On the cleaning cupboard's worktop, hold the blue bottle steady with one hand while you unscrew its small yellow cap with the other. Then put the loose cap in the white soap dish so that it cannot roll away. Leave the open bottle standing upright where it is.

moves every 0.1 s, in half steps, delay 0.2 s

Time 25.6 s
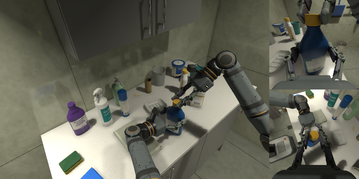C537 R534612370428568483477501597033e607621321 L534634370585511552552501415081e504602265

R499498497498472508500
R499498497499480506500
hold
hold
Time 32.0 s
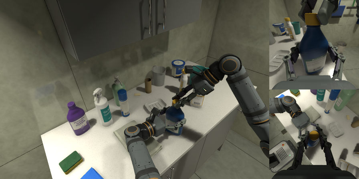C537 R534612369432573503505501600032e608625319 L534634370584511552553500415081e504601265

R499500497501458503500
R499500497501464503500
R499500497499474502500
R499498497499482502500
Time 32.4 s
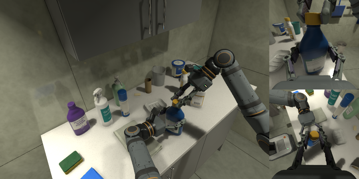C537 R534612369432571484478500597032e605620322 L534634370584511552553500415081e504601265

R499496497500490500500
R499492497
hold
R500492496
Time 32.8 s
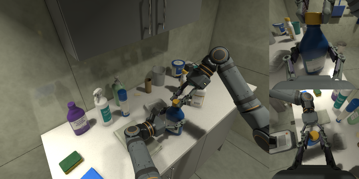C537 R534612370433571476465500594032e602617323 L534634370584510552553500415081e504601265

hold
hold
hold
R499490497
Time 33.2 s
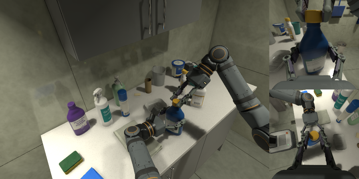C537 R534611370434571475464500593032e601617323 L534634370585510552553500415081e504601265

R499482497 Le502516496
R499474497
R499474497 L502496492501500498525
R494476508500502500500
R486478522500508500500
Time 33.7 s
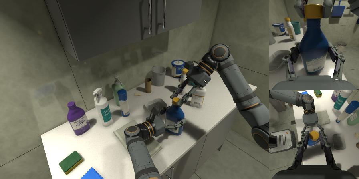C537 R534609370434571475464500593033e601615324 L534634370585510552553500415081e504602265

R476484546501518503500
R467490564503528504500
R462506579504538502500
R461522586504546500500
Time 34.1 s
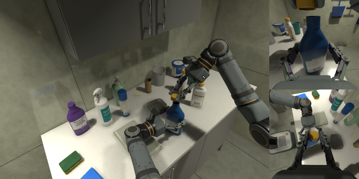C537 R532606373433571477468500595034e598612325 L534635370585510552553500415097e504602265

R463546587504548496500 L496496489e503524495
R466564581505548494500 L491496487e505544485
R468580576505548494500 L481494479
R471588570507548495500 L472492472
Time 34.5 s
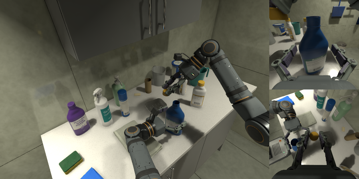C537 R525609388430571494490499600033e594609326 L534634370585510552553500415106e504603265

R473596567506548496500 L459490466
R475600562506546501500 L453490460
R476600555505544503500 L450490461
R481598546503540504500 L452492462
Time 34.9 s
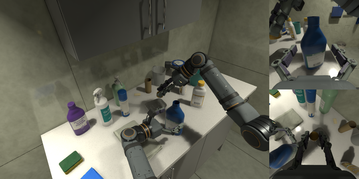C537 R520623401433573514517497598032e590612324 L529634367584510553553500415106e506615260

R485586533500534504500 L458492468
R492574521497528505500 L467492472
R495554511496520504500 L477492479
R500538504496514504500 L485494486
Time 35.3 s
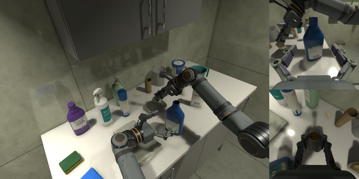C537 R517640410437572530540497592032e587616321 L521633362584510553553500415106e504621256

R500520500
hold
hold
hold
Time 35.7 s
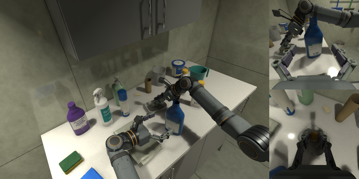C537 R516648412438571534548500588032e587618319 L517633359584510553553500415106e502622255

hold
hold
R500496496
R500494496
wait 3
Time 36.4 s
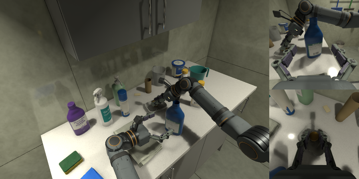C537 R516649412438571534549500587032e587618319 L517633359585509552553500415106e502622255

R500500496
R502504496
R502508496
R502510496
R502512496
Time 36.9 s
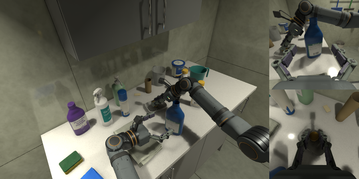C537 R516649412438571534549500587032e587618319 L517633359585509552553500415106e502622255

R503512495
R503512495
R502514496
R499498497500500500500
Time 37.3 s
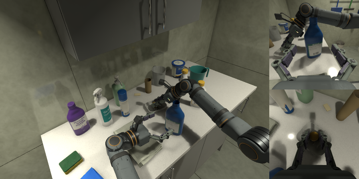C537 R516651412438570535549500587032e587619319 L517633359585509552553500415106e502622255

R499498497498500499500
hold
hold
hold
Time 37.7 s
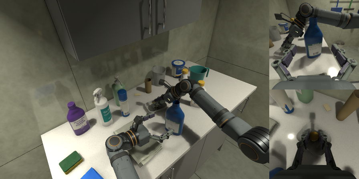C537 R516651412438570535549500587032e587619319 L517633359585509553553500415106e502622255

hold
R502498496500500500514
hold
hold
R500496496
